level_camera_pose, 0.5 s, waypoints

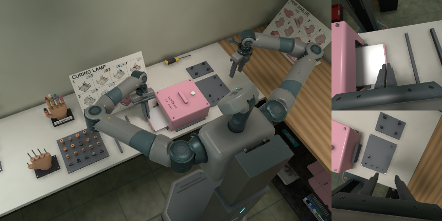R 458 1277 1159, 0 100 0, 76 0 65, 60. L -49 1435 942, 17 93 -33, -89 0 -46, 4. Base. Camera 1464, 3 82 57, 100 -4 0
R615819540500600500576500565060 L488859486517593467411500454004 B500500500

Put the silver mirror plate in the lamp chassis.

L499859492517593467411500454000
